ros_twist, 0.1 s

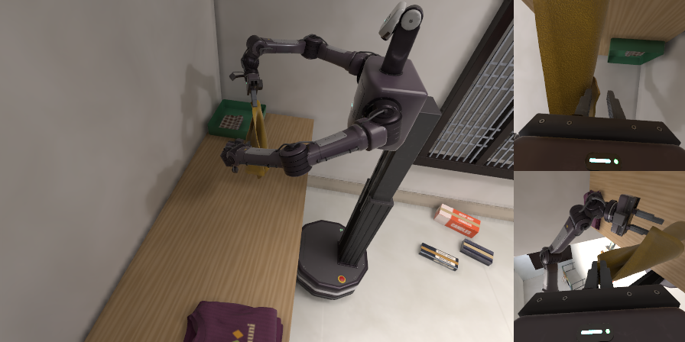R 555 -17 526, -28 77 -58, 20 -54 -82, 3. L 595 8 323, -7 -94 -34, 100 -8 0, 28. Base. Camera 338 999 1145, 14 -70 -70, -98 -21 2

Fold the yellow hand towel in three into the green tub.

right_twist: {linear: {x: 0.000, y: 0.000, z: 0.000}, angular: {x: 0.00, y: 0.00, z: 0.00}}
right_gripper: {position: 0.000}
left_twist: {linear: {x: 0.000, y: 0.000, z: 0.000}, angular: {x: 0.00, y: 0.00, z: 0.00}}
left_gripper: {position: 0.028}
cmd_vel: {linear: {x: 0.000, y: 0.000}, angular: {z: 0.00}}
